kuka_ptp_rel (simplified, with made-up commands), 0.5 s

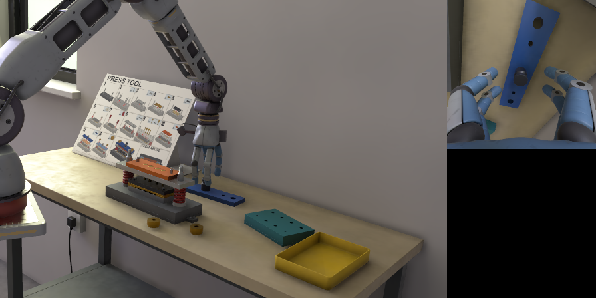R joints -14 42 97 -3 40 -31, 869 132 854, 3 -3 -100, 67 74 0, 78, tips 19 -47 147, 18 47 147, -18 47 147, -18 -46 147. Torso joints 395. Camera 214 -1160 1308, 46 85 -25, 89 -46 8

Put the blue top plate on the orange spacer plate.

PTP_REL {A1 0.58, A2 1.44, A3 -1.14, A4 2.31, A5 0.89, A6 13.98}
GRIP(78.3)
